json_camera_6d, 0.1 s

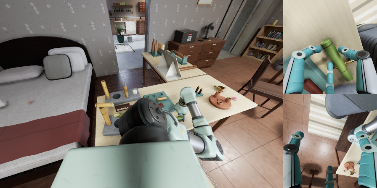R 356 173 91, 0 74 67, -7 -67 74, 142, tips 0 -82 147, 71 41 147, -71 41 147. L 274 173 717, 1 74 67, 31 64 -71, 52, tips 0 34 146, 30 -17 147, -30 -17 147. Base. Head 86 42. Camera 642, 0 -74 -67
{"right": {"position": [0.356, 0.173, 0.091], "rotation": [-0.998, 0.047, -0.052, -0.070, -0.669, 0.740], "gripper": 0.142, "thumb": [0.000, -0.082, 0.147], "index": [0.071, 0.041, 0.147], "middle": [-0.071, 0.041, 0.147]}, "left": {"position": [0.274, 0.173, 0.717], "rotation": [0.951, -0.213, 0.224, 0.309, 0.637, -0.706], "gripper": 0.052, "thumb": [0.000, 0.034, 0.146], "index": [0.030, -0.017, 0.147], "middle": [-0.030, -0.017, 0.147]}, "base": [0.000, 0.000, 0.000], "head": [1.498, 0.734]}

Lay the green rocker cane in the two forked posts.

{"right": {"position": [0.356, 0.173, 0.092], "rotation": [-0.998, 0.048, -0.051, -0.070, -0.669, 0.740], "gripper": 0.142, "thumb": [0.000, -0.082, 0.147], "index": [0.071, 0.041, 0.147], "middle": [-0.071, 0.041, 0.147]}, "left": {"position": [0.274, 0.181, 0.724], "rotation": [0.951, -0.214, 0.223, 0.309, 0.637, -0.706], "gripper": 0.031, "thumb": [0.000, 0.023, 0.146], "index": [0.020, -0.011, 0.147], "middle": [-0.019, -0.011, 0.147]}, "base": [0.000, 0.000, 0.000], "head": [1.497, 0.734]}
